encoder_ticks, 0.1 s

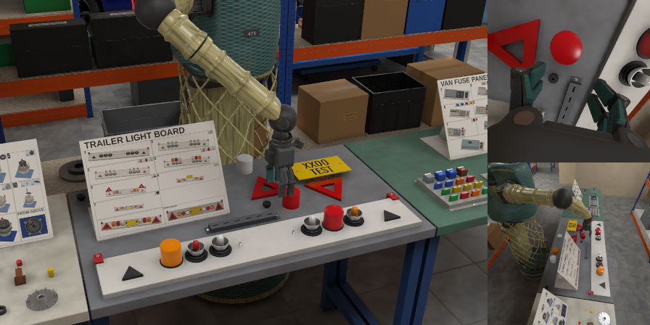R joints 105 26 44 100 -82 -49 -23, 727 -110 96, 1 0 -100, 100 -2 1, 84. Torso joints 813. Base. Camera 2150 -791 1058, -81 32 -49, 36 93 1
3238,2347,2547,3189,1109,1486,1788,84,813,0,0,2048

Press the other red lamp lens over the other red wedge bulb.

3233,2314,2553,3196,1106,1493,1826,84,813,0,0,2048
